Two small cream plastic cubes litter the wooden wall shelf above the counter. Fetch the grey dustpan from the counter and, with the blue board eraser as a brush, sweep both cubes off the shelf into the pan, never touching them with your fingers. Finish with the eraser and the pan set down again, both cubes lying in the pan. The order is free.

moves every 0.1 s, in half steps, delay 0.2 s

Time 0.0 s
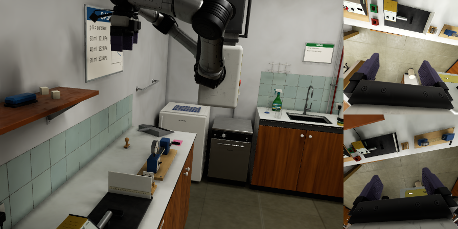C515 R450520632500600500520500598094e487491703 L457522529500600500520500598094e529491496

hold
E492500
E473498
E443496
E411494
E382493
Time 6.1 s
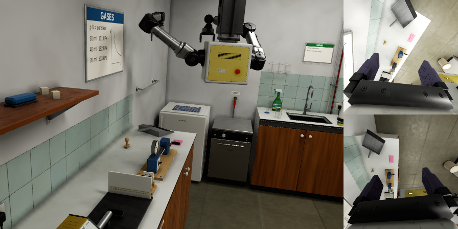C515 R571520903500600500600500505094e649491884 L473522871500600500600500504094e458491793

L499514501500502500476
L497530500500504500500
L494552500500506500500
L493570502500510500500
L490590502500512500500
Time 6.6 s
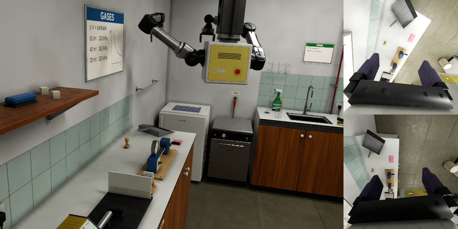C515 R571519903500600500600500505094e649491884 L473524872500600500600500503094e457493793

L489602503500514500500
L489608503500516500500
L487608502500516500500e476558502
L489608500500514500500e483548501
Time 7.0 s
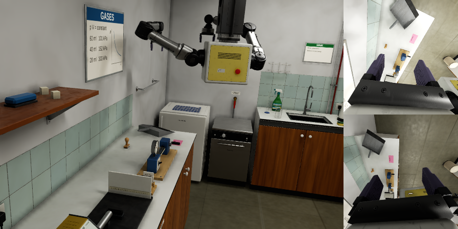C515 R571520903500600500600500505094e649491884 L471543872500600500600500495070e451505793

L487608502500514500500e487540505
L489608503500516500500
L489608503500516500500
L489608500500514500500
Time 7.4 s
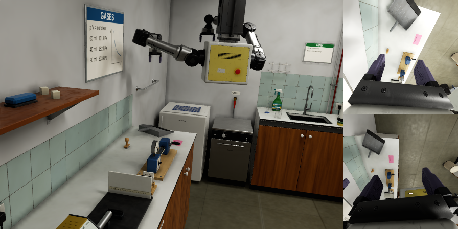C515 R571520903500600500600500505094e649491884 L469566872500600500599500484070e447516794

L489608500501514501500
L487608502501514501500
L489608503500516500500
L489606503500516500500
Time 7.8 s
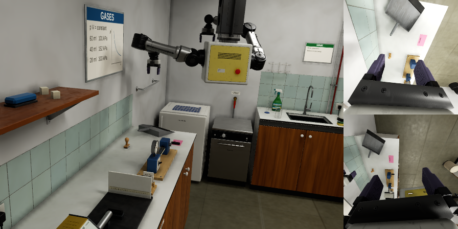C515 R571519903500600500600500505094e649491884 L466589873500600500596500473070e444523796

L487608502500514500500
L487608502500514500500
L487608502501514501500
L490608502501514501500
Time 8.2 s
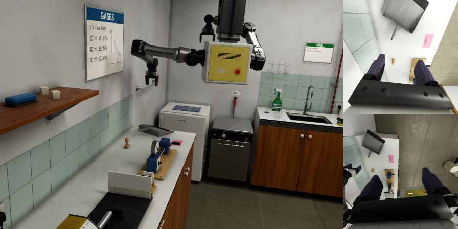C515 R571520903500600500600500505094e649491884 L464612873501600500593499462070e442535801

L489608500500514500500
L489608503500514500500
L489608503500514500500
L490608502501514501500
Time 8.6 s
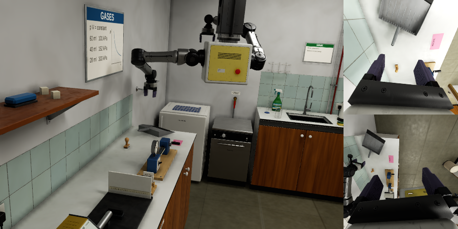C515 R571520903500600500600500505094e649491884 L461635874501600500588499452070e442551804

L489608500501512501500
L490608502500510500500
L490606505500508500500
L489606503500508503500
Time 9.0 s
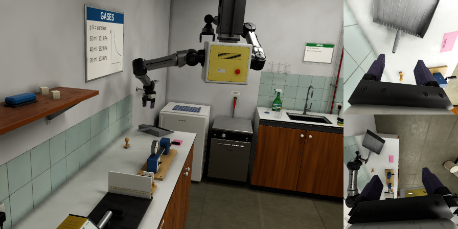C515 R571519903500600500600500505094e649491884 L459659874500600500583500444070e446569806

L490604502501508501500
L493596502500506500500
L493580502500504500500
L494558503501502501500
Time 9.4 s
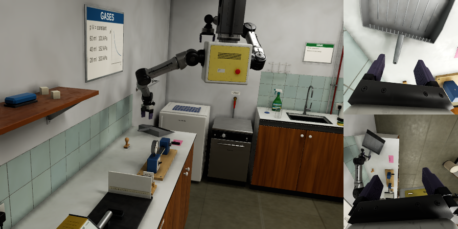C515 R571519903500600500600500505094e649491884 L457681875500600500579500439070e453586810

L496538502
L497518500
L497506500
hold
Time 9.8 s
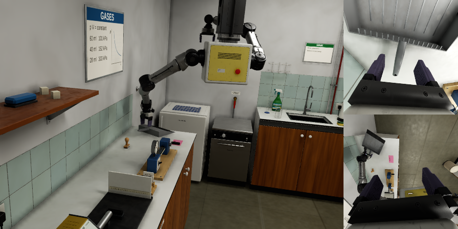C515 R571519903500600500600500505094e649491884 L456695875500600500578500437070e459596813

hold
L501510501500502500494
L501520501
L503536500500502500500
